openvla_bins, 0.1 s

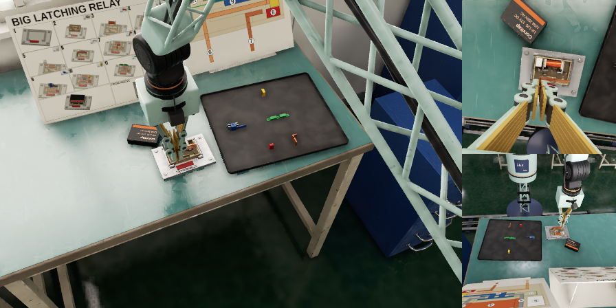R -143 -7 1121, -2 59 81, 92 -31 25, 2. Camera 975, 2 -59 -81

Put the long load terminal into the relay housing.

128 129 130 128 128 128 0
